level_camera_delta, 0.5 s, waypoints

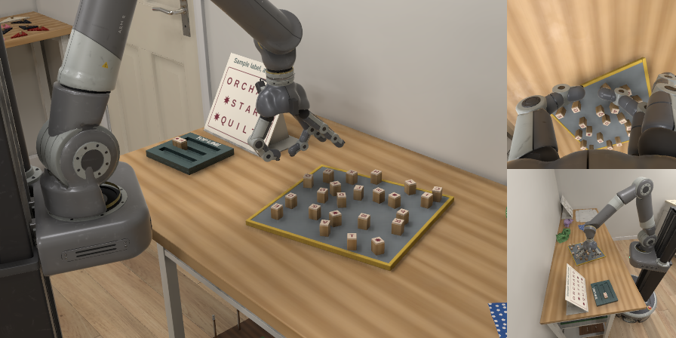R 33 664 1433, 2 100 1, 90 -2 43, 20, tips 0 -23 158, 30 116 164, 0 21 161, -30 125 157. Base. Camera 748, -2 44 90, 100 5 0

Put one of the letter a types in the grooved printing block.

R610514442500514500501t500500500i500508493m500500500r500500500 B500500500
